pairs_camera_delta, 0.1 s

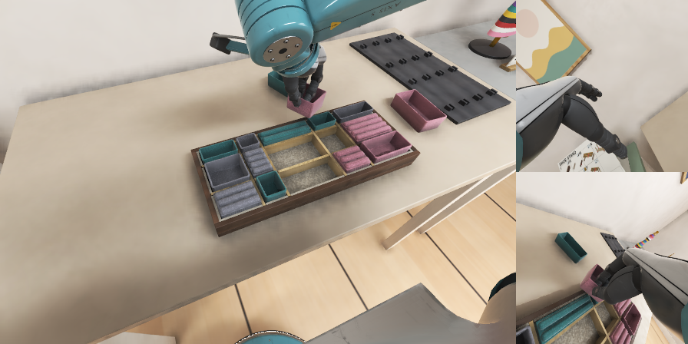R 79 -141 453, 7 49 87, 59 -72 36, 0, tips 15 39 124, 20 52 125, 3 52 125. L -403 -88 83, -21 5 98, 30 95 1, 96, tips 15 12 123, 21 -106 124, 4 -106 125. Base. Head -22 54. Camera 392, 0 -59 -81

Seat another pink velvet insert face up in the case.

R: position x=+25 y=+19 z=-12 rotation rx=-0.5 ry=+8.4 rz=+10.6 thumb thumb_x=+2 thumb_y=+17 thumb_z=-6 index index_x=+0 index_y=-12 index_z=-5 middle middle_x=+1 middle_y=-6 middle_z=-3 | L: position x=+0 y=+0 z=+0 thumb thumb_x=+0 thumb_y=+0 thumb_z=+0 | base forward=+0 left=+0 turn_left=+0.0
